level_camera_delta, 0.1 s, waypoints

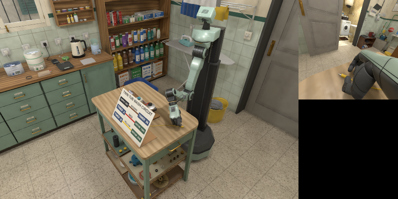R 241 1049 1128, 38 92 -13, -22 -4 -97, 8, tips 22 37 128, 24 76 131, 8 53 90, -13 49 80. Base. Camera 1077, -1 58 81, 100 1 0

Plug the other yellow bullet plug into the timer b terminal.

R505515490500500501501t500500500i499500500m500500500r500500500 B500500500
